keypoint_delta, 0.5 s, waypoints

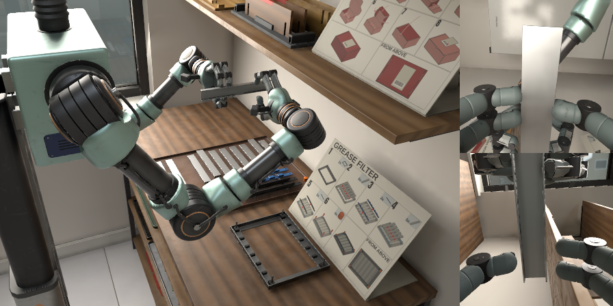R 87 459 1047, -40 0 92, 0 -100 0, 33, tips 0 -26 129, 12 25 131, -12 25 131. L 1 462 1027, 41 1 -91, -1 100 1, 23, tips 0 21 129, 12 -19 130, -12 -19 130. Base. Camera 974, 1 53 85, 100 -2 0

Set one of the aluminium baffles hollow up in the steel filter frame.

R496500509500504500500495500t500500500i500500501m500500501 L499498500499484499498514499t500495498i500505498m500505498 B500500500
